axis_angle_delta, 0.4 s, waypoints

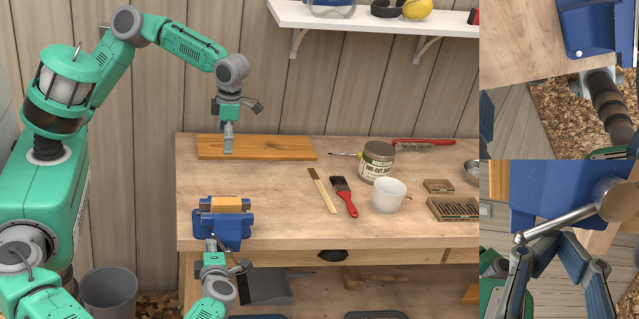R 436 -75 77, 0 99 -12, 0 -12 -99, 0. L 485 157 252, 0 0 -100, 0 -100 0, 116. Base. Camera 314 -1051 964, 15 83 -53, 99 -12 9

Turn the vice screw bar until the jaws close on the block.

right position: 0.7 0.0 0.9; rotation: 0.56 -0.76 -0.33 0.3
left position: 0.0 0.0 0.0
base: 0.0 0.0 0.0
